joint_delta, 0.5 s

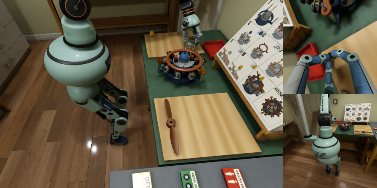R joints -16 41 97 -56 43 -56, 541 21 856, 23 -49 -84, -37 75 -54, 12, tips 0 -8 140, 16 2 145, -17 5 145. Torso joints 268. Base. Camera 204 -758 1342, 2 67 -74, 100 -8 -4

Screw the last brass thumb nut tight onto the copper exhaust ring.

R423575487310670722488t500502499i481496490m520494489 B500500500
